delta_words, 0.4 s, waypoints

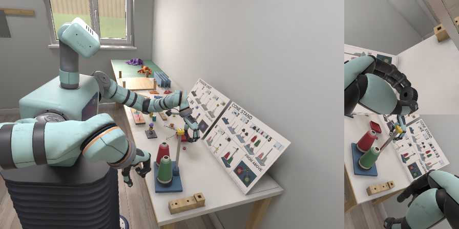R -59 390 386, 0 100 0, 67 0 74, 18, tips 13 18 104, 13 61 105, 5 37 62. L 131 539 809, 1 100 0, -75 0 66, 19, tips 13 -22 104, 20 -54 105, 6 -55 105. Base. Camera 701, 4 46 89, 100 -8 0

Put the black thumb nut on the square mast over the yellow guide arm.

R right 0 open 1t500501500i500500500m500500500 L left 12 up 107 near 20 ccw 19 close 15t501490498i499505499m500505498 B500500500
